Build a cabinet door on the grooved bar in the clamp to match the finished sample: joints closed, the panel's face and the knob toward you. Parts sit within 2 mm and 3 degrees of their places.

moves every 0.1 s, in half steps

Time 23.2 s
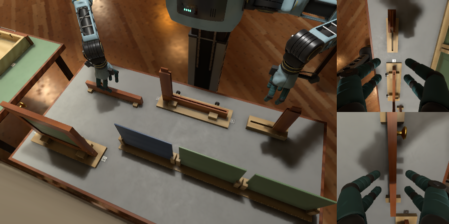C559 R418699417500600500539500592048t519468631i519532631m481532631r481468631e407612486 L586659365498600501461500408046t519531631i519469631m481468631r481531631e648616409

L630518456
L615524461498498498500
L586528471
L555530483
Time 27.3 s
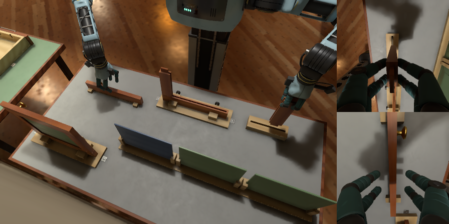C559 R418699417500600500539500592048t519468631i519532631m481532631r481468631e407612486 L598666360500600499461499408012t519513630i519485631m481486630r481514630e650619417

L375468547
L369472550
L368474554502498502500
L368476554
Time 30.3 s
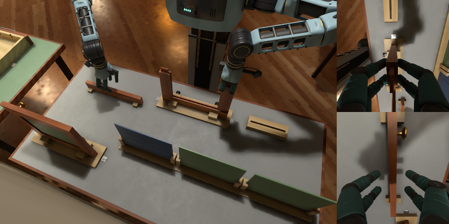C559 R418699417500600500539500592048t519468631i519532631m481532631r481468631e407612486 L549665378501600502459502409012t518513630i519485631m481486630r481514630e623597379

L502514502
L504514501e496496499
L504514501e496496499
L502514500e498500498
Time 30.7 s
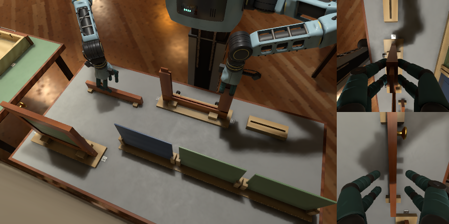C559 R418699417500600500539500592048t519468631i519532631m481532631r481468631e407612486 L549668378501600502459503409012t518513630i519485631m481486630r481514630e623597379

L502514502
L502514502
L502514502
L502512502
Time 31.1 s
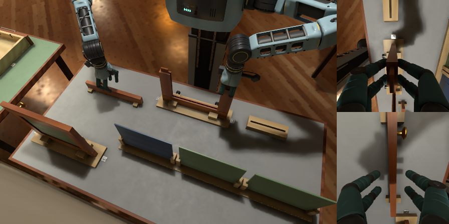C559 R418699417500600500539500592048t519468631i519532631m481532631r481468631e407612486 L549671378501600502459503409012t518513630i519485631m481486630r481514630e623597378

L502508500
L502498502
hold
hold
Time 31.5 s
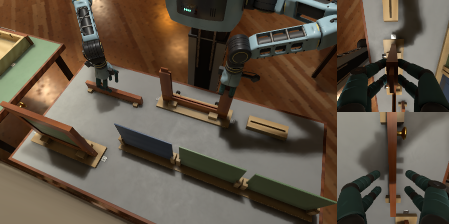C559 R418699417500600500539500592048t519468631i519532631m481532631r481468631e407612486 L549671378501600502459502409012t518513630i519485631m481486630r481514630e623598378

hold
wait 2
L502500500t500476487i500538474m500537475r500466478
L502502500t500491497i500515494m500514494r500487495
Lt500501500i500499500m500499500r500501500
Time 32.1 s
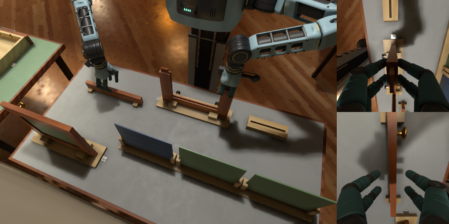C559 R418699417500600500539500592048t519468631i519532631m481532631r481468631e407612486 L549671378501600502459502409012t518513630i519485631m481486630r481514630e623598378

L502498500t500503500i500497500m500497500r500503500
L502488500t500505500i500495500m500495500r500505500
L502474502t500506500i500495500m500495500r500506500
L502448502t500506500m500495500
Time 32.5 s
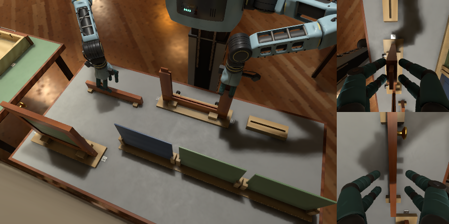C559 R418699417500600500539500592048t519468631i519532631m481532631r481468631e407612486 L549670378501600502459502409022t518518630i519480631m481481631r481519630e623597379

L502428502t500503501
L501420496500498500500
L499426484
L498446453
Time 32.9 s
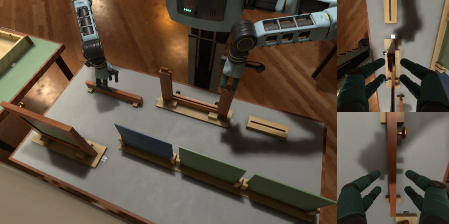C559 R418699417500600500539500592048t519468631i519532631m481532631r481468631e407612486 L549658377501600502460502409028t518522631i519478631m481478631r481522631e624594380

L496468422500500500500
L494490392e480490488
L494506376t500501500
L493516368498498502500
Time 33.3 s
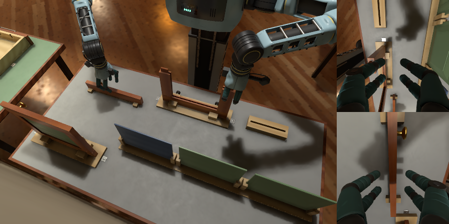C559 R418699417500600500539500592048t519468631i519532631m481532631r481468631e407612486 L547655359501600503460503409028t518522631i519478631m481477631r481522631e621593379

L492520365
L492520365496498501500
L492520365
L492520365496498501500
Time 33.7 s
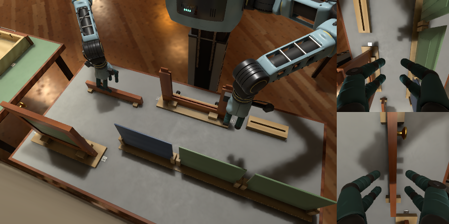C559 R418699417500600500539500592048t519468631i519532631m481532631r481468631e407612486 L546658340501600503461503408028t518522631i519478631m481477631r481522631e613594374

L492520363
L492522365494498501500
L493524370e408520470
L494528386
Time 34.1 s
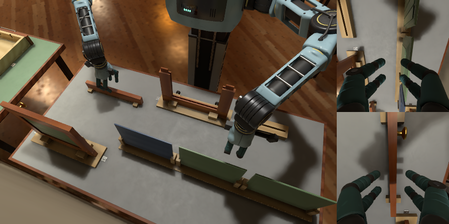C559 R418699417500600500539500592048t519468631i519532631m481532631r481468631e407612486 L544662316500600502461502408029t518522631i519478631m481477631r481522631e601597368

L496532405
L497534438
L499530467
L501520488
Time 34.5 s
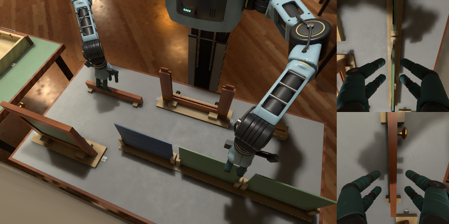C559 R418699417500600500539500592048t519468631i519532631m481532631r481468631e407612486 L543666306500600501462501408028t518522631i519478631m481477631r481522631e589601366

L503512497
hold
hold
hold
hold
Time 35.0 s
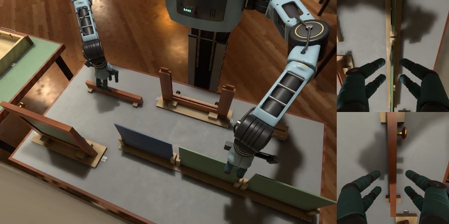C559 R418699417500600500539500592048t519468631i519532631m481532631r481468631e407612486 L543668305500600500462500408028t518522631i519478631m481477631r481522631e589602366

L502498502
hold
L503496503
hold
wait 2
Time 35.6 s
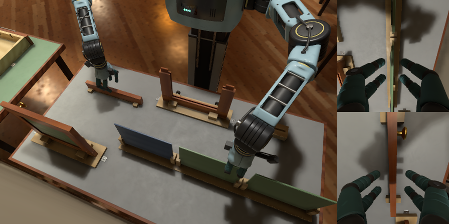C559 R418699417500600500539500592048t519468631i519532631m481532631r481468631e407612486 L543668305500600500462500408028t518522631i519478631m481477631r481522631e589602366

L497512505500500502500t500494500i500505500m500504501r500496501
L494524507
L492540507t500494500i500505500m500505500
L495546505t500494500i500505500m500506500r500495500
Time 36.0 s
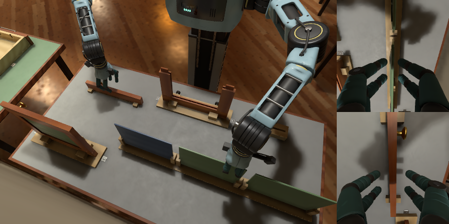C559 R418699417500600500539500592048t519468631i519532631m481532631r481468631e407612486 L542672306500600500462500408018t518516631i519482631m481481631r481519631e589603366

L497540505t500494500i500505500m500506500r500494500
L499530504t500494500i500505500m500506500r500494500
Lt500494500i500505500m500506500r500494500
Lt500494500i500505500m500506500r500494500
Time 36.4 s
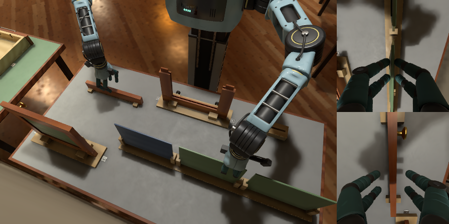C559 R418699417500600500539500592048t519468631i519532631m481532631r481468631e407612486 L542677306500600500462500408005t518510632i519488631m481488631r481512631e588606366

Lt500496500i500505500m500506500r500494500
L503500503t500500499i500505500m500501500r500494500
Lt500497499i500502499m500503499r500498499
Lt500484492i500520489m500521488r500481489
Lt500473484i500536475m500537474r500465474
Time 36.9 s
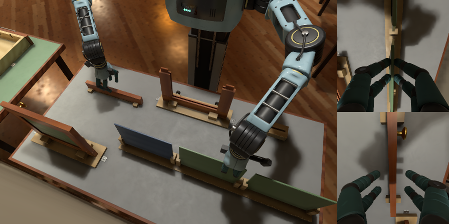C559 R418699417500600500539500592048t519468631i519532631m481532631r481468631e407612486 L542677306500600500462500408001t518508631i519490631m481490632r481508631e588606366

Lt500466475i500544460m500545459r500457460
Lt500468476i500543461m500544460r500458462
Lm500544461
L502490502r500459463
L502478502
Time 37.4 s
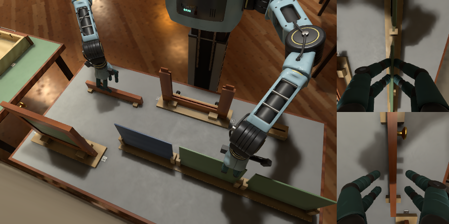C559 R418699417500600500539500592048t519468631i519532631m481532631r481468631e407612486 L542676306500600500461500408000t518506630i519491631m481491631r481507630e589606366

L502454502
L502422502
L503400507
L501390515
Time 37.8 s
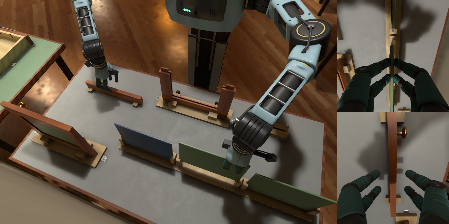C559 R418699417500600500539500592048t519468631i519532631m481532631r481468631e407612486 L542667306500600500461500408000t518506630i519491631m481491631r481507630e590602366

L499392535
L496398565
L492404594
L490412616e562448527
